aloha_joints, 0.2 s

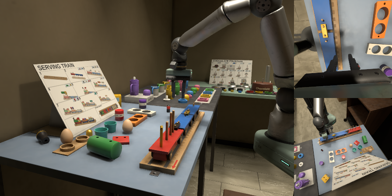R joints -17 25 -60 108 24 62 66, 427 -238 116, -1 0 -100, 87 -49 -1, 34. Torso joints 393. Camera 742 759 318, -16 -97 -20, -99 16 1
[-0.292, 0.428, -1.052, 1.888, 0.418, 1.076, 1.151, 0.31, 0.393]

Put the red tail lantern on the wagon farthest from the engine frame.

[-0.087, 0.518, -0.989, 1.761, 0.476, 1.125, 1.016, 0.31, 0.394]
